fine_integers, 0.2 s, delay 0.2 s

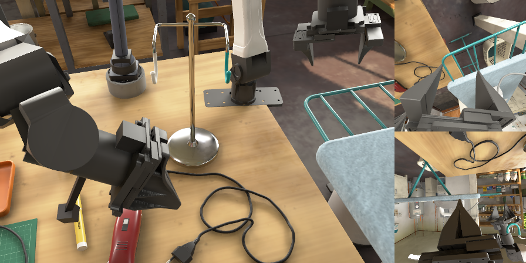R 479 124 888, -2 85 -53, -99 -10 -12, 0. L 226 423 941, 22 17 -96, 33 91 24, 75. Camera 737 144 1288, -70 4 -71, 6 100 0
47946,12385,88789,-17193,14593,8214,0,22590,42252,94094,5289,28938,3141,7500

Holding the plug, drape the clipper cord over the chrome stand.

48219,12973,85978,-17390,15091,8030,7406,22600,42237,94097,5290,28932,3135,7500
